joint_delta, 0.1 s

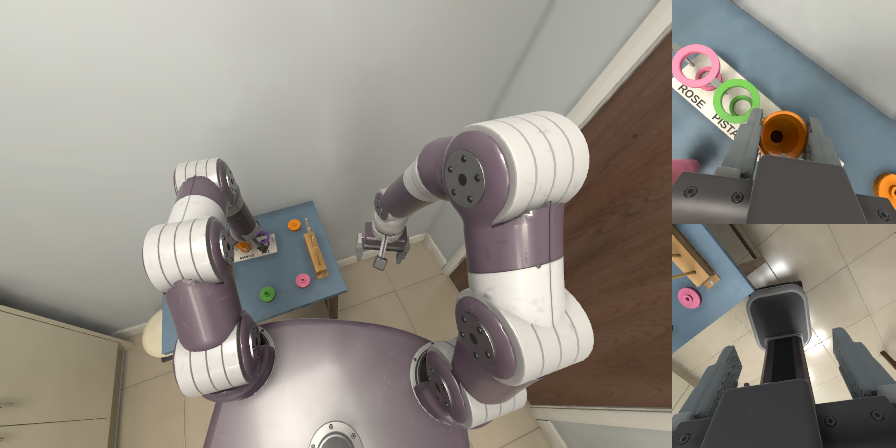R joints -21 13 19 122 0 26 21, 342 -79 290, 0 0 -100, 0 -100 0, 94. L joints 18 44 45 82 43 -31 -10, 480 405 119, 38 49 -78, 79 -62 0, 43. Torso joints 849. Base. Camera 14 8 913, 56 5 -83, 9 -100 0

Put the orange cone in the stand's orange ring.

L500517503485492496509492 B500500500
